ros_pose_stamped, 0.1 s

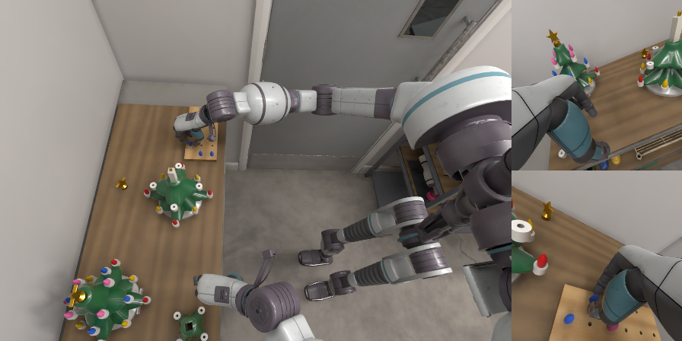R 695 -434 54, 0 0 -100, 94 -35 0, 8, tips 22 38 153, 23 78 155, 9 54 93. L 621 84 155, -2 -24 -97, -100 9 0, 35, tips 21 -20 153, 21 -97 155, 8 -54 93. Base. Camera 614 178 995, -14 -44 -88, -99 12 10
right_pose: {position: {x: 0.6953, y: -0.4337, z: 0.0537}, orientation: {x: 0.820, y: 0.572, z: 0.001, w: 0.001}}
right_gripper: {position: 0.0076}
right_thumb: {thumb_x: 0.0215, thumb_y: 0.0379, thumb_z: 0.1533}
right_index: {index_x: 0.0233, index_y: 0.0777, index_z: 0.1553}
right_middle: {middle_x: 0.0090, middle_y: 0.0541, middle_z: 0.0930}
left_pose: {position: {x: 0.6211, y: 0.0839, z: 0.1552}, orientation: {x: 0.671, y: -0.732, z: 0.081, w: 0.087}}
left_gripper: {position: 0.0353}
left_thumb: {thumb_x: 0.0214, thumb_y: -0.0197, thumb_z: 0.1532}
left_index: {index_x: 0.0211, index_y: -0.0967, index_z: 0.1549}
left_middle: {middle_x: 0.0082, middle_y: -0.0540, middle_z: 0.0926}
base: {forward: 0.0000, left: 0.0000, turn_left: 0.000}

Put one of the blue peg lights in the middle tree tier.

right_pose: {position: {x: 0.6955, y: -0.4340, z: 0.0534}, orientation: {x: 0.820, y: 0.572, z: 0.001, w: 0.001}}
right_gripper: {position: 0.0000}
right_thumb: {thumb_x: 0.0215, thumb_y: 0.0423, thumb_z: 0.1533}
right_index: {index_x: 0.0244, index_y: 0.0709, index_z: 0.1553}
right_middle: {middle_x: 0.0089, middle_y: 0.0547, middle_z: 0.0922}
left_pose: {position: {x: 0.6211, y: 0.0838, z: 0.1552}, orientation: {x: 0.671, y: -0.732, z: 0.081, w: 0.087}}
left_gripper: {position: 0.0351}
left_thumb: {thumb_x: 0.0215, thumb_y: -0.0193, thumb_z: 0.1532}
left_index: {index_x: 0.0211, index_y: -0.0966, index_z: 0.1549}
left_middle: {middle_x: 0.0081, middle_y: -0.0543, middle_z: 0.0921}
